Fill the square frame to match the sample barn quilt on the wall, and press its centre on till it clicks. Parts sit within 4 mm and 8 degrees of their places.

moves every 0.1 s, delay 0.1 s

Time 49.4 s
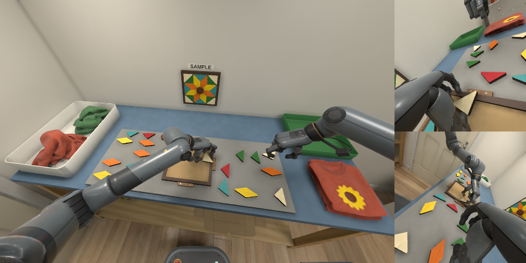C546 R582620330500600500403500524024t518518608i527575609m506544574r487540567e626554243 L512646346518598494419511442025t518482607i527425609m506456575r487460567e415605277

R500510494500501499500 L501501499
R501521485500502499500 L502503498
R502532471501504500500 L502505497500499499500
R503539459501506501500e501474479 L501507498
R503540454500507500500e499469484 L500506499500500500500
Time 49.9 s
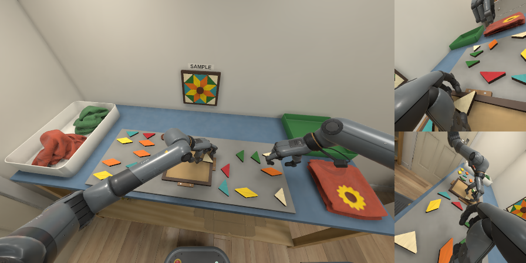C546 R583629323500600500404500527024t518518608i527575609m506544574r487540567e627551238 L512647345518598493420511441025t518482607i527425609m506456575r487460567e416606276

R503535457500506500500e497472491 L499503501
R502523468500504500500e496476498 L499502501
R501511481500503500500e497482501
R500504491
hold
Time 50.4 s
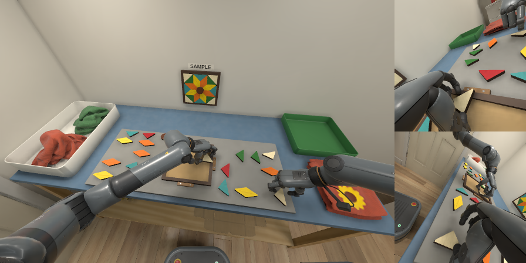C546 R584644303500600501407500536024t518518608i527575609m506544574r487540567e626537235 L512649345518598493420511441025t518482607i527425609m506456575r487460567e416606276

hold
hold
R500500500
L501499499
hold
hold
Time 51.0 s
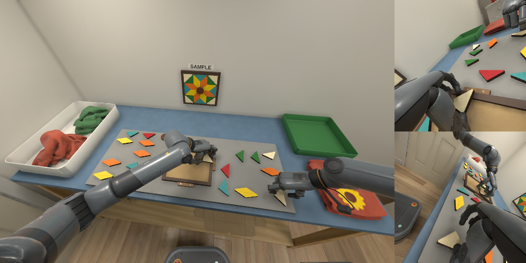C546 R584645303500600500407500536024t518518608i527575609m506544574r487540567e626537235 L513649345518598493420511441025t518482607i527425609m506456575r487460567e416606276

hold
Lt500495500i500506499
Lt500490500i499510499
Lt500498500i500502499
Lt500503500i500501500
Lt500501500i500502499
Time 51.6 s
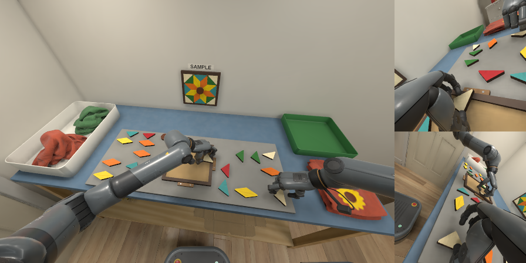C546 R584645303500600500407500536024t518518608i527575609m506544574r487540567e626537235 L513649345518598493420511441020t517479608i526429609m506456575r487460567e416606276

Lt500497499i499505498m500500497r500500497
Lt500494499i499506498
Lm500500497r500500497
L500498500t501494498i500507498m500500497r500500497
L500494500500499500500m500500497r500500497
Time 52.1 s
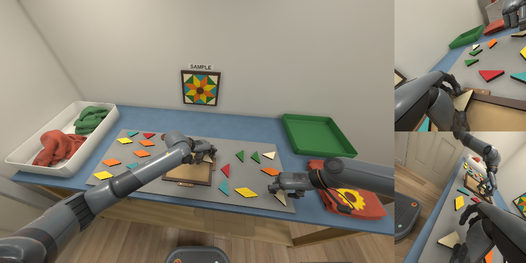C546 R584645303500600500407500536024t518518608i527575609m506544574r487540567e626537235 L513649345518598493420511441019t517479608i526431609m506456571r487460563e416606276

L496489498m500500497r500500497
L489487495500498501500m500500497r500500497
L476489490500497503500
L462492483501496505500m500500497r500499497
L451496478501494507500
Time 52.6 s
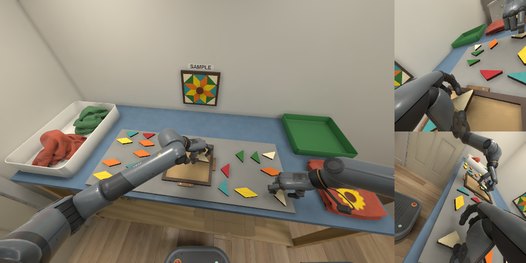C546 R584645303500600500407500536024t518518608i527575609m506544574r487540567e625537235 L504644342515599495422509438019t517479608i526430609m506456567r487460559e411605273

L447499476501494507500
L447502476501494507500m500499498r500499499
L449505478502494507500
L458507482501495506500
L471508487500497505500
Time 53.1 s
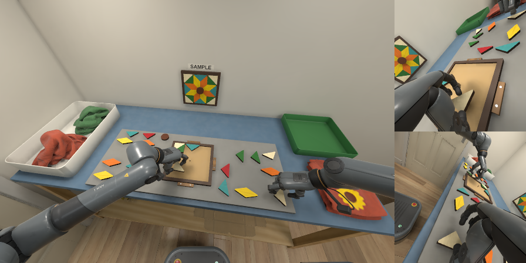C546 R584645303500600500407500536024t518518608i527575609m506544574r487540567e626537235 L476644330504600500429502429020t517479608i526430609m506455564r487458557e392600255

L484506493500498503500
L494503498
hold
L500500500
hold
R501503500 L500500499500499500500
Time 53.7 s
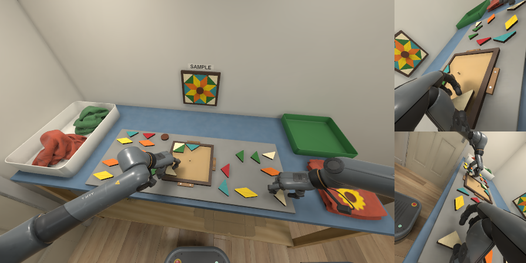C546 R584645303500600500407500536024t518518608i527575609m506544574r487540567e626537235 L470646328500600500431500428020t517479608i526430609m506455564r487458557e388597248

R501510502 L500502499500496500500
R500513502 L501503499500495500500
R500511501 L501504499
R500507500 L500505500
R499504500 L499506500
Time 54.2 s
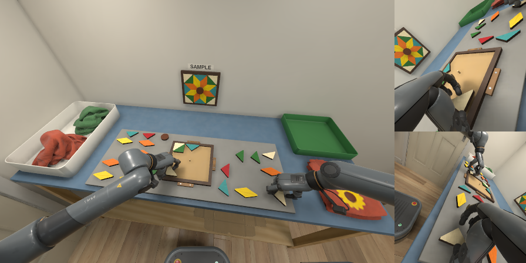C546 R584649303500600500407500536024t518518608i527575609m506544574r487540567e627545232 L470647327500600500435500424020t517479608i526430609m506455564r487458557e389599247

R499502500 L499505499
L499503499
L499501499
hold
R500500500
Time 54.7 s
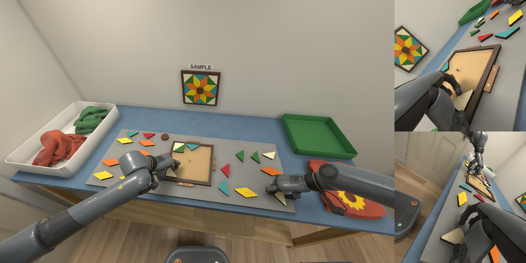C546 R584651303500600500407500536024t518518608i527575609m506544574r487540567e627546232 L469650327500600500435500424020t517479608i526430609m506455564r487458557e389599246

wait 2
Rt500505500i500495500 Lt501498500i500504499
Ri499490500 Lt499500500i500501500
Ri500495500 Lt500501500i500499500
Rt500501500i500498500 Lt500502500i500498500
Rt500501499i500499499r500500499 Lt500503500i500497500
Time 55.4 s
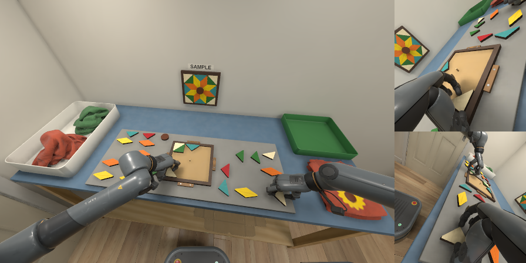C546 R584651303500600500407500536019t517521608i526569609m506544574r487540567e627546232 L469650327500600500435500424020t517479608i526430609m506455564r487458557e389599246

Rt500502498i500497498m500500498r500500498 Lt500503500i500495500m500501504r500501504
Rm500500497r500500497 Lm500501507r500502506
Rt500504499i499495499m500500497r500500497 Lm500502508r500502507
R500498500t500505499m500500497r500500497 L500497500m500500506r500501506
R500494500i500494499m500500497r500500497 L500493500m500500504
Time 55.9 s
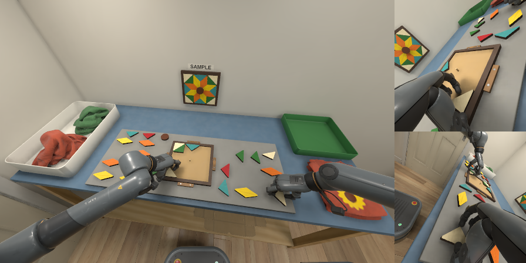C546 R584651303500600500407500536019t517521608i526570609m506544572r487540564e627546232 L469650327500600500435500424025t517482608i527425609m506457570r487460562e389599246

R498488502500502500500t501506498i499493497m500500497r500500497 L497489502500499500500m500499503
R493482506500507500500 L492487505500497500500r500500501
R488484509499512500500t501507498i499492497m500500497r500500497 L488489508500495500500
R485491512499514499500 L485494510500493500500
R485495514500515499500 L484497511500492500500
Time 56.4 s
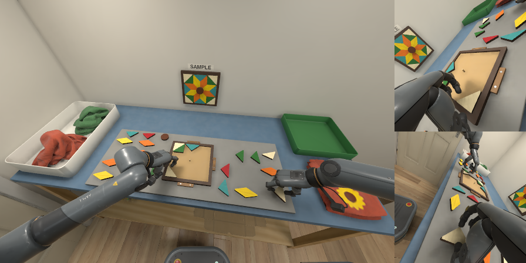C546 R581644306500600500411500546019t517521608i526569609m506544568r487540560e626537235 L466644329500600500438500422026t517482608i527425609m506456575r487460566e388597247

R485497513501516500500t502507498m500500497r500501498 L484497511500492500500
R483498513501516500500 L484498512501493501500
R480498513500516501500e505533487 L483499512500493501500
R481499514501516500500m500501499r500502499 L483499512500492500500
R484500514501517499500e501551482 L484500511500492500500
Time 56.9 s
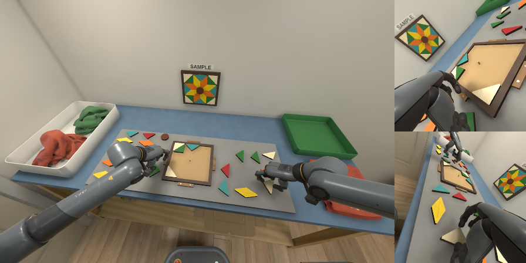C546 R572642313500600499428501569019t517521608i526569609m506544564r487541557e627544234 L457643336500600500450500413026t517482608i527425609m506456575r487460566e387596246

R482500516501519500500e496552491 L482500513500491500500
R474501522501526500500e487570496 L474500519500488500500
R466500528501532499500 L466500524501485500500
R462499530501535499500 L463500526501483500500
R461499530501536499500 L463500526500483500500
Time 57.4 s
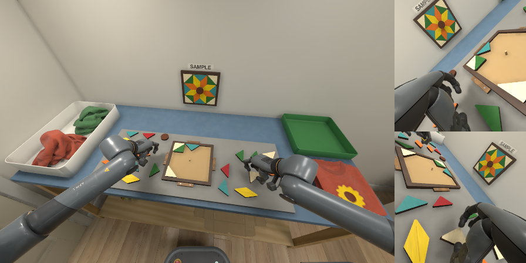C546 R560643324500600499466501594019t517521608i526569609m506545563r486543556e621580230 L444643346500600500470500405026t517482608i527425609m506456575r487460566e387597247

R461499530501536499500 L463499526500483500500
R462499530500536499500e443547547 L464500526500483501500
R462499530500536499500e440535550 L464500526501483501500
R462499530501536499500e436524549 L464499526501483500500
R462500530501536499500 L464499526500483500500
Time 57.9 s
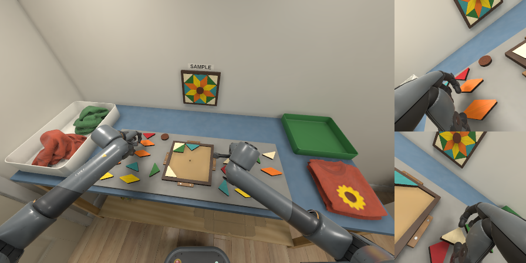C546 R540642341499600499534501594019t517521608i526569609m506545563r486543556e592611252 L424643360500600500502500400026t517482608i527425609m506456575r487460566e390598253

R463501530500535499500 L464502525500484501500
R465504528500533499500e438492542 L466507524501484501500
R469506525500530499500e446486536 L470510522501486500500
R478506517500522500500e459487523 L478511516500490500500
R487505510500513500500 L487509509500493501500
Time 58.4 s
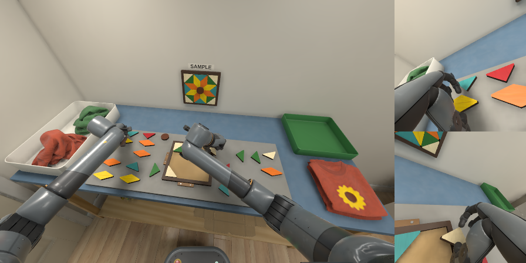C546 R520644357500600500584500554019t517521608i526569609m506545563r486543556e557611276 L406645375501600500532500405026t517482608i527425609m506456575r487460566e395599262

R495503504501506500500 L495504503
hold
hold
R500500500
L500501500
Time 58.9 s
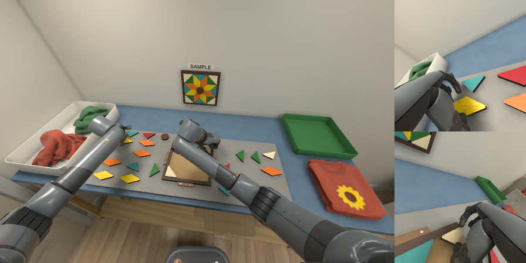C546 R517645360500600500591500542019t517521608i526569609m506545563r486543556e550609280 L402648377500600500538500407026t517482608i527425609m506456575r487460566e396599265

R501502501 L500502499
R502504501 L500504499
R502505500 L500506499
R500505500 L500507500
R500506500 L500506500
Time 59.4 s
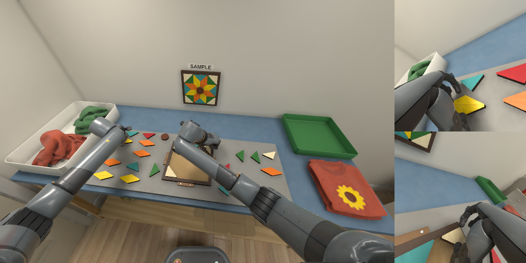C546 R517647360500600500590500543019t517521608i526569609m506545563r486543556e551609279 L402650377500600500538500407026t517482608i527425609m506456575r487460566e397599265

R500506500 L501503500
R501504501
R502501501 L500500500
hold
R501500500500501500500
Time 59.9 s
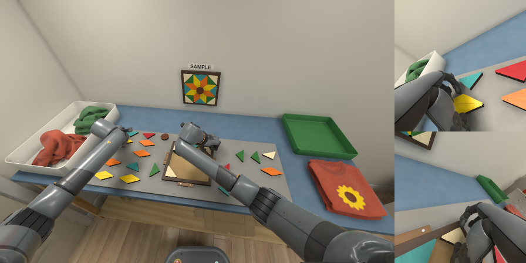C546 R517649360500600500590500543019t518521608i526569609m506545563r486543556e551609279 L402652377500600500538500407026t517482608i527425609m506456575r487460566e397600265

hold
hold
Rt501505498i500495498 Lt501496500i500504500
Rt500501500i500498500 Lt500491500i499509500
Rt500499500i500501500 Lt500497499i500502499
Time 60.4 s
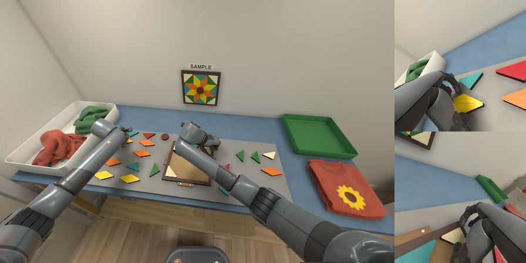C546 R518649360500600500591500542019t518521608i526569609m506545563r486543556e551609279 L402652377500600500538500407023t517481608i526427609m506456575r487460566e398600265

Rt500498500i500502500 Lt500497499i500503499m500500498r500500499
Rt500497500i500503500 Lt501495498i500504497m500500497r500500497
Rt500496500i501506500m500499504r500499503
Rt500498500m500499507r500498506 Lt501494499i500506498m500500497r500500497
Rt500499499m500498507r500498508 Lm500500497r500500497
